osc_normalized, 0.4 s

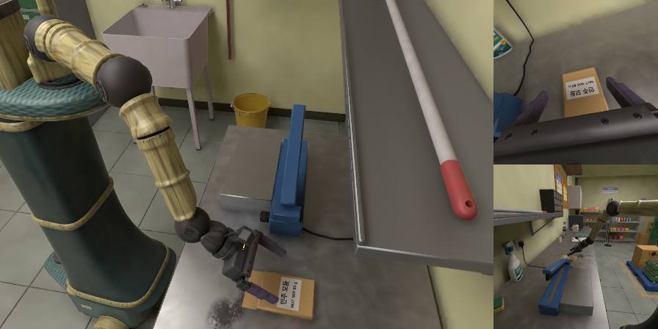R 723 -290 73, 82 4 -57, 5 -100 -1, 110. Camera 780 -737 783, -20 73 -65, 97 26 -1

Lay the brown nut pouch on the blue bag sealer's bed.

[0.021, -0.011, -0.028, 0.000, 0.000, -0.001, -1.00]
